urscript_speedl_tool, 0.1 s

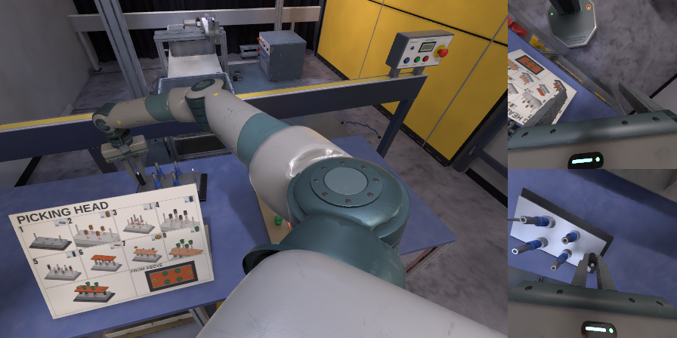R -418 638 594, 0 100 0, -91 0 -42, 18. L -463 352 -15, 0 100 0, -46 0 -89, 128. Base. Head -62 45. Camera 719, 0 70 71, 100 0 0

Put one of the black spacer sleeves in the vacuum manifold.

speedl(in_tool([0.000, 0.000, 0.000, 0.00, 0.00, 0.00]), a=5) # right
rq_move(254) # right
speedl(in_tool([0.000, 0.000, 0.000, 0.00, 0.00, 0.00]), a=5) # left
rq_move(0) # left
set_base([0.000, 0.000, 0.00])
set_head([0.00, 0.00])
